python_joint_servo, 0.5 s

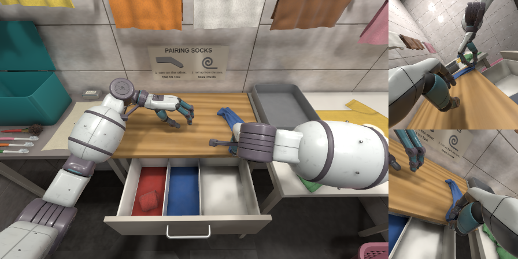R joints 86 53 -82 134 26 -93 93, 586 -154 874, 5 -1 -100, 97 -25 5, 2, tips 22 48 152, 30 70 153, 6 71 153. L joints 58 24 -22 91 94 -80 -61, 707 47 899, 0 -50 -87, 0 87 -50, 36, tips 21 -30 153, 30 -86 154, 6 -86 154. Torso joints 454. Base. Head 0 48. Camera 208 0 1409, 67 0 -74, 0 -100 0
right.servo_j([1.493, 0.924, -1.433, 2.334, 0.448, -1.615, 1.620])
right.gripper.move(0.002)
right.move_thumb(0.022, 0.048, 0.152)
right.move_index(0.030, 0.070, 0.153)
right.move_middle(0.006, 0.071, 0.153)
left.servo_j([1.004, 0.421, -0.380, 1.584, 1.642, -1.393, -1.070])
left.gripper.move(0.036)
left.move_thumb(0.021, -0.030, 0.153)
left.move_index(0.030, -0.086, 0.154)
left.move_middle(0.006, -0.086, 0.154)
torso.move(0.454)
base.move(0.000, 0.000, 0.000)
head.move(0.000, 0.837)

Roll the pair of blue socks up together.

right.servo_j([1.561, 0.915, -1.350, 2.191, 0.865, -1.577, 1.503])
right.gripper.move(0.001)
right.move_middle(0.006, 0.072, 0.154)
left.servo_j([1.007, 0.422, -0.379, 1.586, 1.642, -1.394, -1.067])
left.move_thumb(0.021, -0.029, 0.153)
left.move_middle(0.006, -0.086, 0.155)
torso.move(0.452)
head.move(0.000, 0.835)
